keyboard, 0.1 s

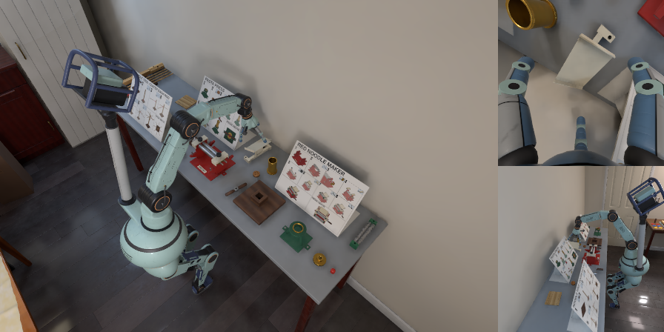R 9 1227 1282, 24 97 6, -68 13 72, 142, tips 0 -82 147, 71 41 147, -71 41 147. Base. Camera 1396, -1 76 65, 100 2 0

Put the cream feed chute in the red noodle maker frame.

> d4 f4 w3 k4 e1
